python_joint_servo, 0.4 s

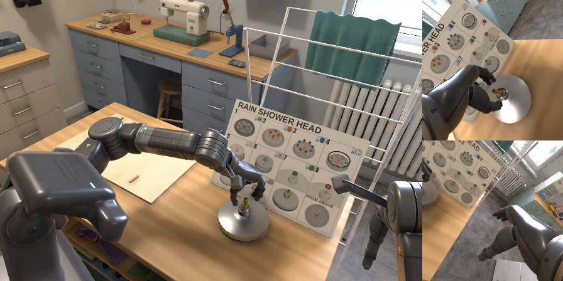R joints 109 49 -58 88 -101 97 -158, 557 -277 254, 0 0 -100, 97 24 0, 96, tips 15 -12 123, 21 106 124, 4 106 125, -13 107 122, -28 104 102. L joints 106 30 -83 97 69 -75 50, 571 46 105, 1 -1 -100, -94 34 -2, 50, tips 15 -15 125, 24 -79 126, 6 -79 126, -10 -40 66, -21 -39 59. Torso joints 192. Base. Camera 61 -323 748, 57 58 -58, 73 -68 3
right.servo_j([1.898, 0.853, -1.005, 1.532, -1.757, 1.685, -2.750])
right.gripper.move(0.096)
right.move_thumb(0.015, -0.012, 0.123)
right.move_index(0.021, 0.106, 0.124)
right.move_middle(0.004, 0.106, 0.125)
right.move_ring(-0.013, 0.107, 0.122)
right.move_little(-0.028, 0.104, 0.102)
left.servo_j([1.850, 0.517, -1.442, 1.694, 1.208, -1.302, 0.877])
left.gripper.move(0.050)
left.move_thumb(0.015, -0.015, 0.125)
left.move_index(0.024, -0.079, 0.126)
left.move_middle(0.006, -0.079, 0.126)
left.move_ring(-0.010, -0.040, 0.066)
left.move_little(-0.021, -0.039, 0.059)
torso.move(0.192)
base.move(0.000, 0.000, 0.000)

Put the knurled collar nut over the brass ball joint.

right.servo_j([1.898, 0.852, -1.005, 1.532, -1.757, 1.685, -2.749])
left.servo_j([1.906, 0.553, -1.397, 1.674, 1.282, -1.381, 0.836])
left.move_index(0.023, -0.079, 0.126)
left.move_little(-0.021, -0.039, 0.060)
